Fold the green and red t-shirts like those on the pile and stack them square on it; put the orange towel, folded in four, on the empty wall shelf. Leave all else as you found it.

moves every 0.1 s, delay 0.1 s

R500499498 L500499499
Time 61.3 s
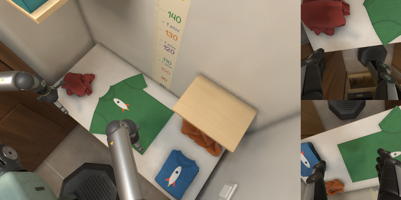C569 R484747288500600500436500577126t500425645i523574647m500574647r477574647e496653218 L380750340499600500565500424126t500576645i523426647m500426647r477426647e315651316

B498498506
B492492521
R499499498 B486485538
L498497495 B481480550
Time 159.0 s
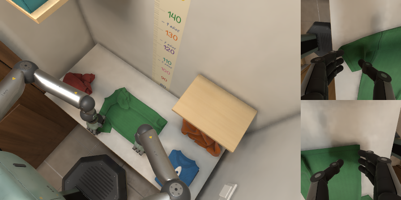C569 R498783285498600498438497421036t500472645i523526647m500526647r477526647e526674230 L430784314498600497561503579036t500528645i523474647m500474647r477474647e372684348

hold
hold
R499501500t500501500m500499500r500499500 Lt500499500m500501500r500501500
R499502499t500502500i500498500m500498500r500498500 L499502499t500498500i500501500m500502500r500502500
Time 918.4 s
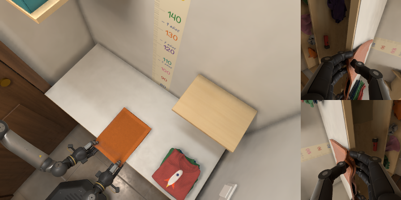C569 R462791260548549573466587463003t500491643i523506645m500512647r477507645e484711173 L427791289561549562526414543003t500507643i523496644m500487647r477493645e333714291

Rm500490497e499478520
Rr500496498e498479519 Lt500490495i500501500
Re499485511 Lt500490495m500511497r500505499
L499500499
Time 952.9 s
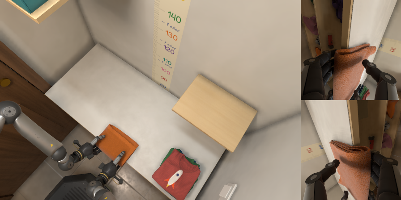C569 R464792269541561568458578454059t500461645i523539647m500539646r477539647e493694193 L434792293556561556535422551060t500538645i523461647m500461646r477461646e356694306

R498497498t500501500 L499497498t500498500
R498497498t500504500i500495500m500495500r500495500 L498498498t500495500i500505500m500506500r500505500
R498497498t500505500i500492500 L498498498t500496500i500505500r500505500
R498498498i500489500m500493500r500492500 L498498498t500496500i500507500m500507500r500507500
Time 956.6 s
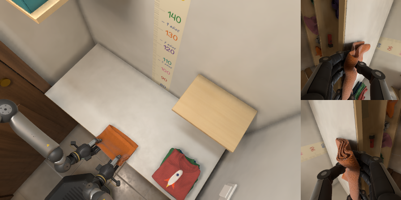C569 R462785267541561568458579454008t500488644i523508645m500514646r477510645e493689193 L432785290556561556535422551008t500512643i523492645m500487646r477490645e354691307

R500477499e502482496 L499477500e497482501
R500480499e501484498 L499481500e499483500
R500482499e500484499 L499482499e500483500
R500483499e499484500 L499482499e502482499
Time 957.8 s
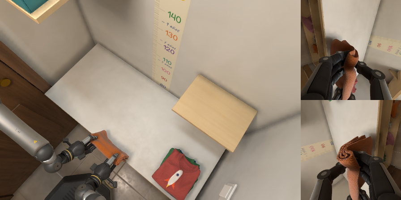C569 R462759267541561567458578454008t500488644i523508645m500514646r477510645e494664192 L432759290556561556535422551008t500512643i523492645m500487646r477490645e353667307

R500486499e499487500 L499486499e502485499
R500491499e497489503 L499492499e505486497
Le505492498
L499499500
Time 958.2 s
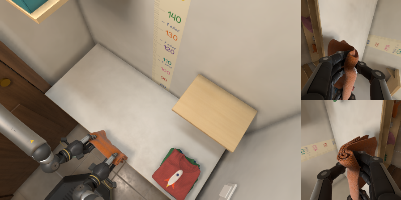C569 R462754267541561568458578454008t500488644i523508645m500514646r477510645e493658192 L432755290556561556535422551008t500512643i523492645m500487646r477490645e354660306

hold
hold
hold
hold
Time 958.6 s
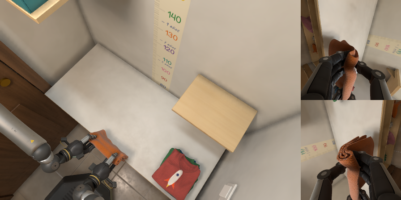C569 R462755267541561567458578454008t500488644i523508645m500514646r477510645e493658192 L432755290556561556535422551008t500512643i523492645m500487646r477490645e354660306

hold
hold
hold
hold
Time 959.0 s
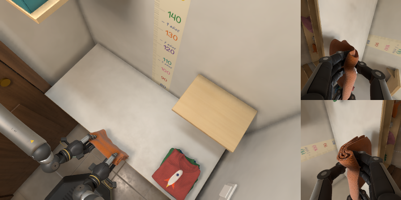C569 R462755267541561568458578454008t500488644i523508645m500514646r477510645e493658192 L432755290556561556535422551008t500512643i523492645m500487646r477490645e354660306

hold
hold
hold
hold
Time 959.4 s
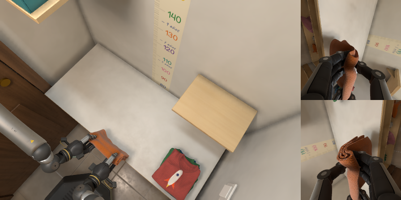C569 R462755267541561568458578454008t500488644i523508645m500514646r477510645e493658192 L432755290556561556535422551008t500512643i523492645m500487646r477490645e354660306

hold
hold
hold
hold
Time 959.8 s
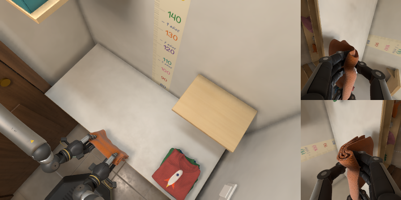C569 R462755267541561567458578454008t500488644i523508645m500514646r477510645e493658192 L432755290556561556535422551008t500512643i523492645m500487646r477490645e354660306

hold
hold
hold
hold
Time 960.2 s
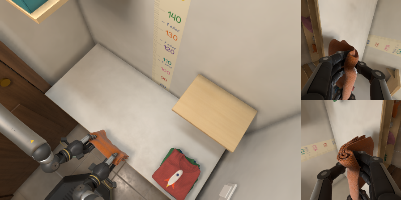C569 R462755267541561567458578454008t500488644i523508645m500514646r477510645e493658192 L432755290556561556535422551008t500512643i523492645m500487646r477490645e354660306

hold
hold
hold
hold
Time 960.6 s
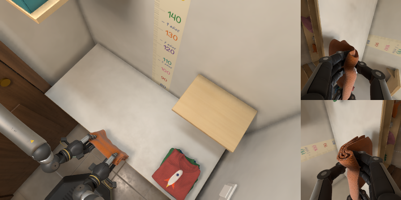C569 R462755267541561567458578454008t500488644i523508645m500514646r477510645e493658192 L432755290556561556535422551008t500512643i523492645m500487646r477490645e354660306

hold
hold
hold
hold
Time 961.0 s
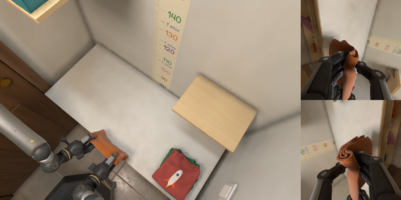C569 R462755267541561567458578454008t500488644i523508645m500514646r477510645e493658192 L432755290556561556535422551008t500512643i523492645m500487646r477490645e354660306

hold
hold
hold
R501489500 L500489500
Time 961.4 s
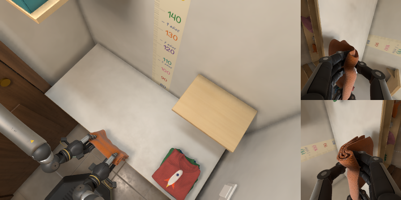C569 R462755267541561567458578454008t500488644i523508645m500514646r477510645e493658192 L432755290556561556535422551008t500512643i523492645m500487646r477490645e354660306

R502477501500500499500 L502477501
R504466502 L503465502501500499500
R505457504501500499500 L505456503
R507453505 L507453504501500499500
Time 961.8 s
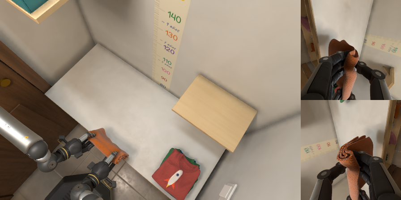C569 R463744268542561567459579454008t500488644i523508645m500514646r477510645e497657185 L434744291556561556535421551008t500512643i523492645m500487646r477490645e347661308

R508454507501499499500e506517464 L508454506501500498500
R510458507e500518476 L510457506e488529490
R511460508501500499500e497519489 L510459507e499535484
R510467507e496515498 L508466506501500499500e506535482
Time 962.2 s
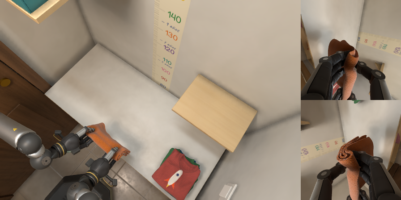C569 R467725271541560568460579454008t500488644i523508645m500514646r477510645e499663170 L437725294557560556534421551008t500512643i523492645m500487646r477491645e335675306

R508474506501500498500 L506472506e511531481
R506477505 L507474504502500499500e513535475
R506477505 L507475503e510549461
R508474506 L506473506501499499500e513556445
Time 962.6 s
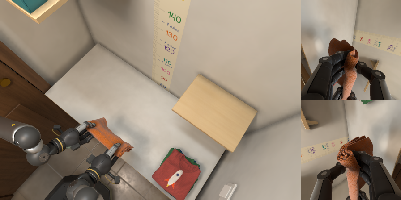C569 R471714274542559569461580455008t500488644i523508645m500514646r477510645e498667170 L441713296558559556534420550008t500512643i523492645m500487646r477491645e339691296

R509471508500500499500 L506470508501498498500e521545443
R512469509 L507467509e526527454
R514468510500500499500e504476509 L510465510e528511468
R515466512t500512495e506465506 L512465511e526500481
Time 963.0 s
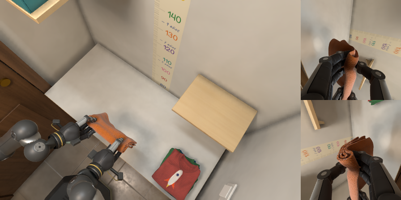C569 R476701278542559569462581455008t500488644i523508645m500514646r477510645e498663175 L445702299558559556533420550008t500512643i523492645m500487646r477491645e348711271

R516469512501500498500e506465504 L512466511e522494495
R516469512e504474501 L513466511502500498500e519490505
R516471512 L513468512e517487511
R517472514500500499500 L514469513e518484513
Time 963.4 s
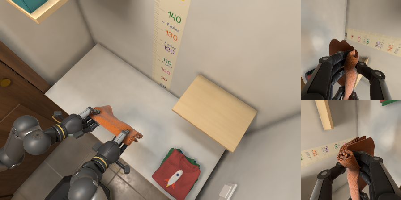C569 R483688283543557570463582456008t500488644i523508645m500514646r477510645e500650177 L452689304559558556533419549008t500512643i523492645m500487646r477491645e359711263

R518475514 L514471513502499498500e517480515
R519476514501500499500 L515473513e517479518
R519478514 L515475513501500498500e514479519
R519479514501499498500 L515476513
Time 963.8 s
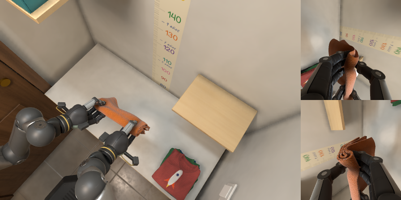C569 R492677290543557570464582456008t500488644i523508645m500514646r477510645e501645178 L460678310559557557532419549008t500513643i523492645m500487646r477491645e368704267

R519480515 L515477513501500498500
R520482515 L516479513
R520484515 L517482514501500498500
R521486516501500498500m500491497 L518483515
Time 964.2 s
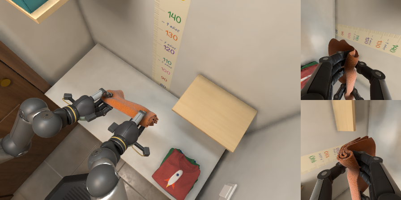C569 R500670296543556570465582456008t500488644i523508645m500514646r477510645e500641179 L468671315560556557531418548008t500513643i523492645m500487646r477491645e373695273

R522487517e497503508 L518484515501500498500
R524488518501500498500e497501509 L519485516
R526489520 L521485517502500498500
R527489521501500498500 L522486519
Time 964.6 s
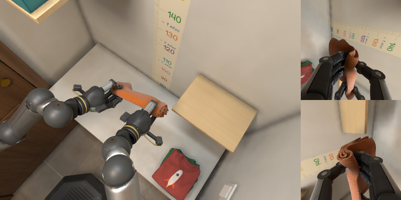C569 R511665304544555571466583456008t500488644i523508645m500514646r477510645e499641182 L477666322561555557530417548008t500513643i523492645m500487646r477491645e374684283

R528491522 L523488520501501498500
R530492523501500498500 L525489521
R531493524 L525490521501500498500
R528494521501500498500 L522491519
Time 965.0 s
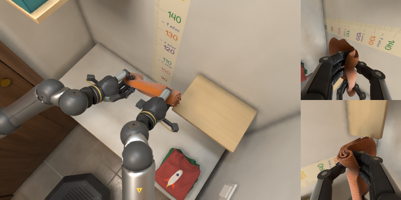C569 R523661315544554571468584457008t500488644i523508645m500514646r477510645e497638188 L489662330562554557529417547008t500513643i523492645m500487646r477491645e375670291

R521496516 L516493516501500498500
R513498508r500495499 L508494510
R505498502 L500495505
R501498499
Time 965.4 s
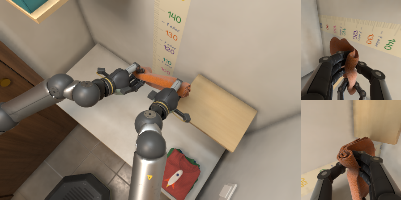C569 R531660321544554572468584457008t500488644i523508645m500514646r477510645e494637194 L496661335563553557528416546008t500513643i523492645m500487646r477491645e378661292

hold
hold
hold
hold
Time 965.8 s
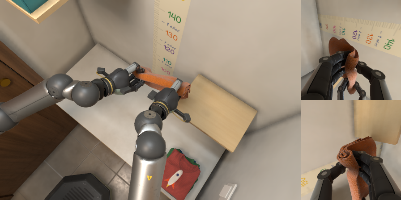C569 R531660321544553572468585457008t500488644i523508645m500514646r477509646e494637194 L496661335563553557528416546008t500513643i523492645m500487646r477491645e378661292

hold
hold
hold
hold
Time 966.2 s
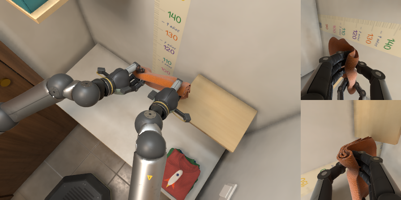C569 R531660321544553572468585457008t500488644i523508645m500514646r477509646e494637194 L496661335563553557528416546008t500513643i523492645m500487646r477491645e378661292

hold
hold
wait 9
B503500497
B510501490
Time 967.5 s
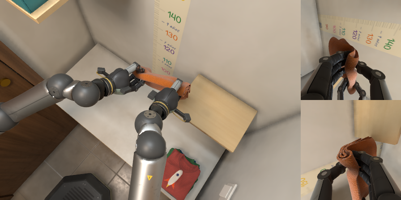C569 R531660321544553572468585457008t500488644i523508645m500514646r477509646e494637194 L496661335563553557528416546008t500513643i523492645m500487646r477491645e378661292

B519502482
B528503474
B535503467
B540503462
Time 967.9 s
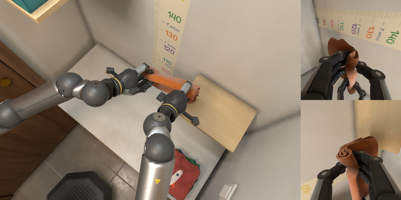C569 R541659318548553570467585459008t500488644i523508645m500514646r477509646e499637194 L507660334566552554530416545008t500513643i523492645m500487646r477491645e388661297

B543503460
B543503459
B540503461
B537503464
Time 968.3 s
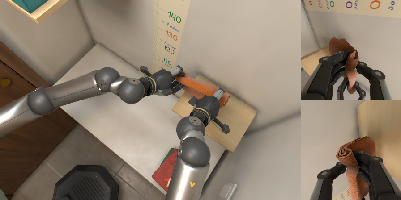C569 R569661311556553563462584463008t500488644i523508645m500514646r477509646e511637192 L537661331572553545536416541008t500513643i523492645m500487646r477491645e413661308

B532503469
B525502476
Rm500490497 B516501484
B507501493
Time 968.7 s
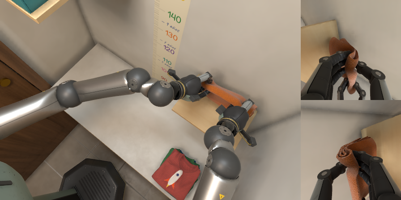C569 R589660302562553558458585467008t500488644i523508645m500514646r477509646e520637189 L559661325576553538540416537008t500513643i523492645m500487646r477491645e434661314

hold
hold
hold
hold
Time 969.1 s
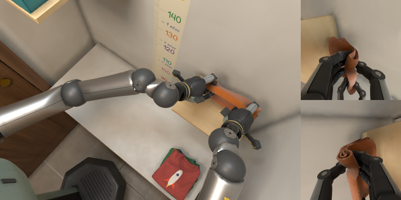C569 R590660300563553557458585467007t500488644i523508645m500514646r477509646e521637188 L561660323576552538540416537008t500513643i523492645m500487646r477491645e436661315

hold
hold
hold
hold
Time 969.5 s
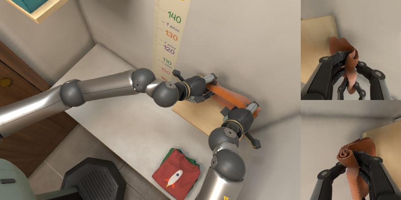C569 R591660300563553557458585467007t500488644i523508645m500514646r477509646e521637189 L562661324576553537540416537008t500513643i523492645m500487646r477491645e436661315

hold
R497498500500500500500 L497498500500500500500
hold
R500500500
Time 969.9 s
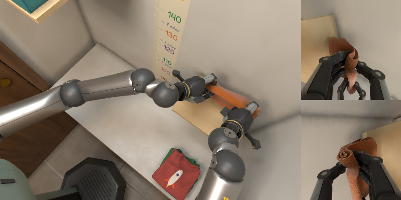C569 R590660300562553557458584467007t500488644i523508645m500514646r477509646e521636189 L561661323576553537540416537008t500513643i523492645m500487646r477491645e436661314

Rr500495498 L498498502
hold
hold
hold
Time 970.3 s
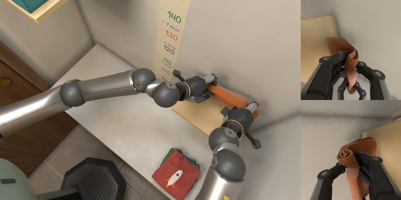C569 R591660300562553557458584467007t500488644i523508645m500514646r477509645e521637189 L562661324576553537540416537008t500513643i523492645m500487646r477491645e436661315

hold
hold
hold
hold
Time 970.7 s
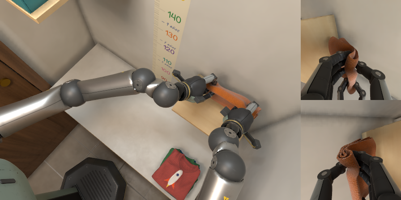C569 R591660300562553557458584467007t500488644i523508645m500514646r477509645e521637189 L561661324576553537540416537008t500513643i523492645m500487646r477491645e436661315

hold
hold
hold
hold
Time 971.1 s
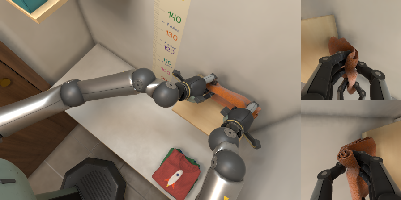C569 R591660300562553557458584467007t500488644i523508645m500514646r477509645e521637189 L561661324576553538540416537008t500513643i523492645m500487646r477491645e436661315

hold
hold
hold
hold
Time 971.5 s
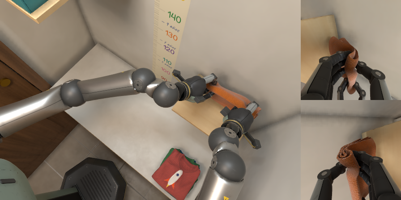C569 R591660300562553557458584467007t500488644i523508645m500514646r477509645e521637189 L562661324576553538540416537008t500513643i523492645m500487646r477491645e436661315

hold
hold
hold
hold
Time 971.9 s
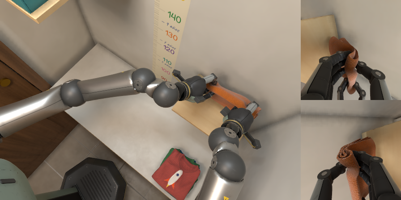C569 R591660300562553557458584467007t500488644i523508645m500514646r477509645e521637189 L561661324576553538540416537008t500513643i523492645m500487646r477491645e436661315

hold
hold
R501499504 L500499504
R503501508 L502500509
